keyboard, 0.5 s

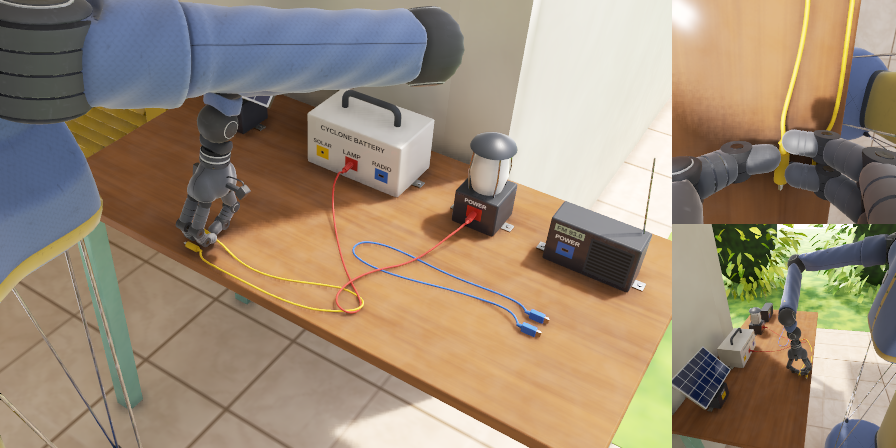R -245 1053 1247, -13 99 -10, -58 -16 -80, 2, tips 0 -15 159, 15 8 162, -15 12 160. Base. Camera 1068, 1 63 78, 100 -2 0

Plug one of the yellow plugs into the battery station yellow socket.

> d36 r67 w37 i2 e22 l2 x2 thumb 0 1 0 middle 0 -2 0
